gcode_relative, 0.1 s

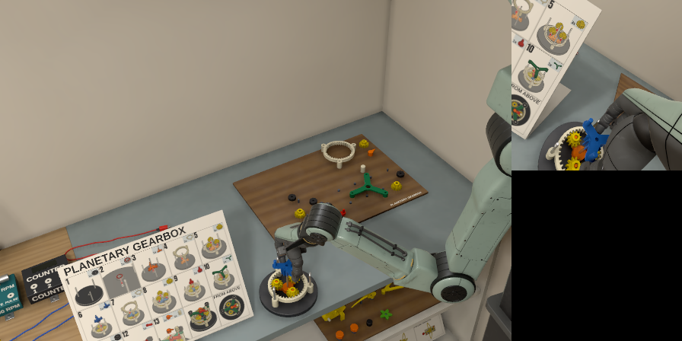R 329 400 116, -9 9 -99, 99 12 -8, 32, tips 19 21 148, 20 90 150, 8 54 76, -13 51 67. Base. Camera -620 694 1271, 75 -18 -64, -30 -95 -8

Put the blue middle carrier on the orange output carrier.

G91 G1 X-0.3 Y0.0 Z-10.8 A0.0 B0.0 C0.0 S17.1
